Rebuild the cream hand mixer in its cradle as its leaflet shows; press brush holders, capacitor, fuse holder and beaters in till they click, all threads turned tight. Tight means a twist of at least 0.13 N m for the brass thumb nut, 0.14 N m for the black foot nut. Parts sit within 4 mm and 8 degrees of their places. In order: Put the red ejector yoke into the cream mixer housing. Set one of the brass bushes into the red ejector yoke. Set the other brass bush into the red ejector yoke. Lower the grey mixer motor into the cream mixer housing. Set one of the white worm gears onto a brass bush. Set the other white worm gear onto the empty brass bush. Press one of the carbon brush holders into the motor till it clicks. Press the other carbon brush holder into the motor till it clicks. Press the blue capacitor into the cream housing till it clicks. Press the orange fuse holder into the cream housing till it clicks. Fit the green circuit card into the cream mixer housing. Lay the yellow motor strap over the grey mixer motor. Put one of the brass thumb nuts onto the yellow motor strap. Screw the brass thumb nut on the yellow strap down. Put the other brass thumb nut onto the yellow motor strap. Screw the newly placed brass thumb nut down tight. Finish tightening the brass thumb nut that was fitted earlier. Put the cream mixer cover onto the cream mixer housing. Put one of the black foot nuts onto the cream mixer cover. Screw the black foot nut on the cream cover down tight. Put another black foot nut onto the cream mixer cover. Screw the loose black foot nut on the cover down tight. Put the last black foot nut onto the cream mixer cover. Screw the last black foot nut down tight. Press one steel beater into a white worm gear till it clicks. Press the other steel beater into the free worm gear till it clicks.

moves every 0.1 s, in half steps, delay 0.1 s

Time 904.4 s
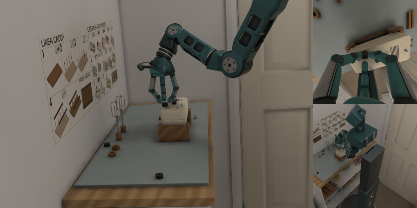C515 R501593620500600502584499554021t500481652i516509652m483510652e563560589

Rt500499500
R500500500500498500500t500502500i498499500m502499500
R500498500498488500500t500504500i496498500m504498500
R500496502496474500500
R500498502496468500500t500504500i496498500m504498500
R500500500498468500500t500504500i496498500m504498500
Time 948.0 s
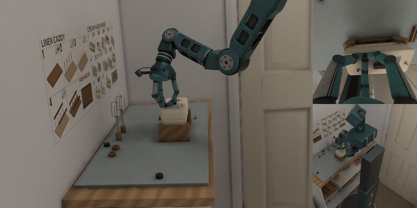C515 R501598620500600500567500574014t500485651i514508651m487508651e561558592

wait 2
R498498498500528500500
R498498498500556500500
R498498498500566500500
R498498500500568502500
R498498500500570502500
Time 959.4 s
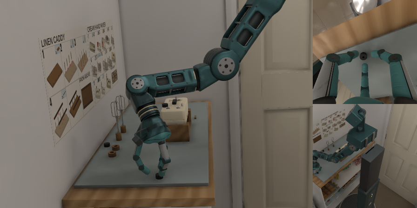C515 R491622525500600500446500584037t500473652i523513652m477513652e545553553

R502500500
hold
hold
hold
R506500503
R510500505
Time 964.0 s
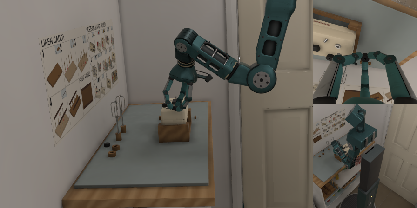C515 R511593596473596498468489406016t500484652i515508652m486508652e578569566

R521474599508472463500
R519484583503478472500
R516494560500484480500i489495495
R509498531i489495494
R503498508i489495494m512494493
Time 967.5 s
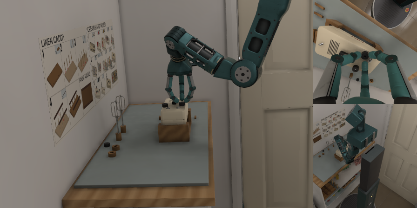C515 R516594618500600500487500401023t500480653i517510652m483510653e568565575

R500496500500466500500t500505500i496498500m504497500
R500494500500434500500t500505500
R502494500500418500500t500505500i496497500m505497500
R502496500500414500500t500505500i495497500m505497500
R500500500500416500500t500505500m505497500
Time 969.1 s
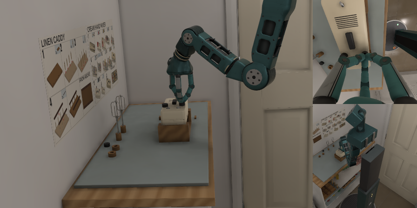C515 R517594618499600500569501427000t500492652i507504652m493504652e578568574

R500518500498614498500i505503501m494503501
R500514500498618498500t500494502i505503502m494503502
R500510500500618498500t500493503i506503503m494504503
R500506500500602498500t500492503i506504503m494504503
R500500500500522498500t500492504i507504504
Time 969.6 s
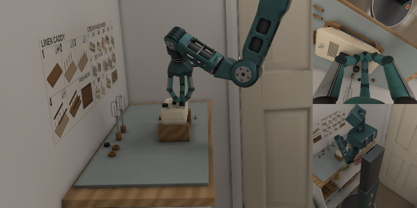C515 R517594618499600500474500403005t500488651i509505650m490506651e568565575

R498494500498436498500t500499501i507504504m494504504
R502496498498392498500t500502500m498501502
R502500498500384500500t500503499m502499500
R502506500502384500500i498499499
R500510502502398502500t500501499m503498498
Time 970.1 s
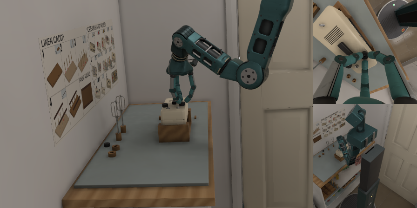C515 R517594617501600499539499408015t500486653i515509654m486508654e573567574

R498512502500478502500m502499499
R500514500500566502500i498499499
R500512500500608500500i498499499m502499499
R500508500500618498500t500500501
R500506500500620498500i497498499m503498499
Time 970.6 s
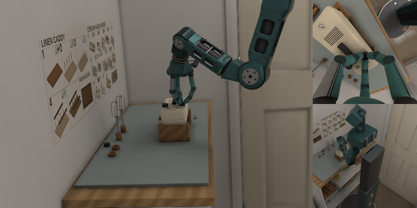C515 R517595618499600500517500401012t500486652i513508653m487507653e574567574

R500502500500604498500t500503499i493496497m506496497
R500496500500524498500t500504498i492495496m508495496
R500492500500438498500
R502494500500394500500t500503499
R502496500500384500500t500497501i501501500m498501501
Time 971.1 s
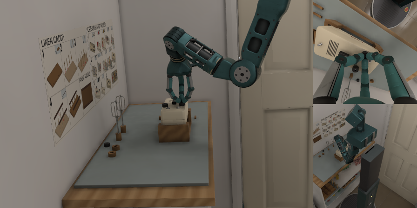C515 R516594617501600499497499400006t500489651i511506652m490506651e568565575

R502504502500382502500t500496502i502501501
R500510502500398502500
R498512502502480502500t500499501i502501501
R500516500500566500500
R500514500500610500500m497502503
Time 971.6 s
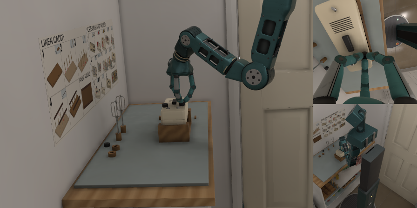C515 R517594618500600500555500416008t500486653i512507652m491505650e577568574

R500512500500618498500m496503504
R500510500500620498500m495503504
R500504502500606498500m494504504
R500498502500524498500m493504504
R500494502500436498500m493504504
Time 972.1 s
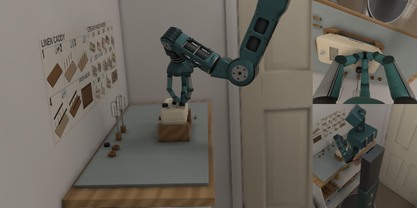C515 R516594618499600500465500406008t500486653i512507652m491505651e566564576

R502496498500394498500m493504504
R502498498500386500500m499501501
R502506500500384500500m502499499
R500510502502400502500m504498498
R500512502502480502500
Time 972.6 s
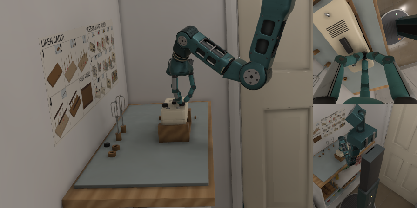C515 R517594618501600500557499418012t500487653i512507652m486508654e575567574

R500514500500566500500
R500512498498610500500m503498498
R500510500498620500500
R500508500500620498500m503498498
R500502500500604498500
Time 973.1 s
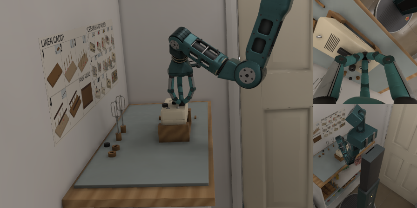C515 R517595618499600499495499400011t500487652i512507652m487507653e571566574

R500496500500524498500m503498499
R500492500500438498500i499499500
R502492500500394498500m501500500
R504498498500384500500m499501501
R504506500500384500500
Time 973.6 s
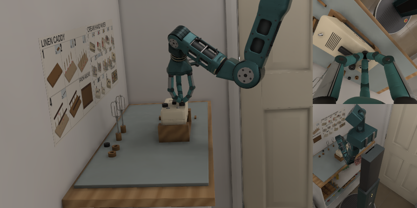C515 R516594618500600499519499402009t500487653i512507652m490506652e570566575

R500512502502400502500
R498512502502480502500
R500514500500568500500
R500514500498610498500
R500514500498618498500i501500501
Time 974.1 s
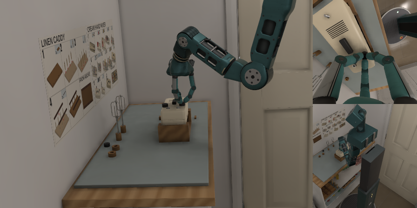C515 R517595618499600500537500407009t500487653i511506652m489506652e576568573

R500510502500620498500m499501501
R500504502500606498500
R500498502500526498500
R500494500500438498500t500500499m498501501
R502494500502394498500m499500500
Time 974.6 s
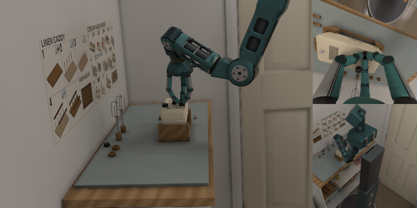C515 R516594618499600499477499403010t500487653i512507653m488507653e566564576

R504496500502392500500
R502498500502432500500m501500500
R500500500t500500501
hold
hold
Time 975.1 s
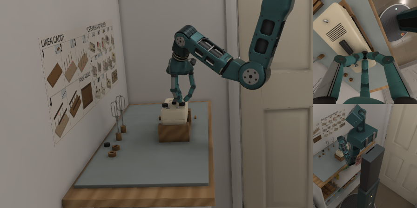C515 R517594618500600500538500407011t500486652i512507653m488507653e574567574

R500508500498452500500
R502512500500420500500
R502512500500480502500
R502516500500566500500
R498516502498608498500
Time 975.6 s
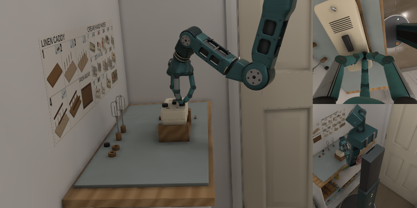C515 R517595618499600500555500416010t500486653i511506652m488507653e577568574

R498514502500618498500
R498510502500620498500
R500504502500604498500
R500498502500522498500
R500494502500436498500t500500499
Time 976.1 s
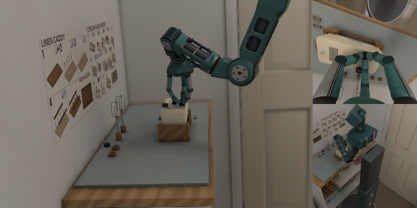C515 R516594618499600500465500407010t500487653i512507653m488507652e566564576

R502494500500394500500
R502498498500384500500
R502506498500384500500t500500501
R500512502502400502500t500500501
R498514502502480502500
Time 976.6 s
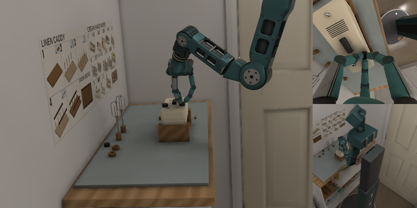C515 R517595617501600500557499418010t500487652i512507653m488507653e575567574

R500514500500566500500i499500499
R500514500498608500500
R498512502498618500500
R498508502500622498500
R500504502500606498500
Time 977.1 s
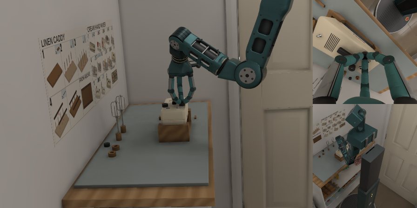C515 R516595618499600499495499400010t500487652i512507652m488507652e571566574

R500498502500524498500t500499500
R500492500500436498500
R502494500500394498500i498499500
R504498500500386500500i499499500
R502506500500384500500
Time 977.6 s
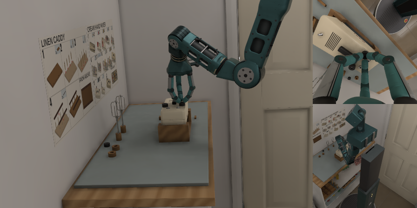C515 R516594618500600499519499402010t500486652i511507652m488507653e571566575

R500512500502400502500
R500512502502480502500i501500500
R500514500500566500500
R498514500498608500500t500501500
R498514500498620498500
